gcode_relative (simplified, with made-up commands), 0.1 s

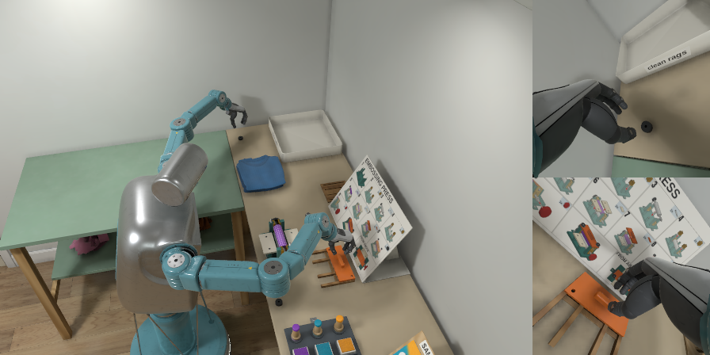R 690 -139 87, 0 0 -100, 100 2 0, 26, tips 15 26 124, 24 67 125, 6 67 125. L 460 784 98, 0 0 -100, -87 -49 0, 39, tips 15 -20 125, 24 -74 126, 6 -74 126. Base. Camera 218 -1194 1423, 14 75 -65, 98 -21 -3

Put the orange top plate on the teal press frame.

T1 G91 G1 X0.2 Y-0.3 Z-3.9 A0.1 B0.1 C-0.1 S26.1
T2 G91 G1 X0.0 Y0.0 Z0.0 A0.0 B0.0 C0.0 S39.8
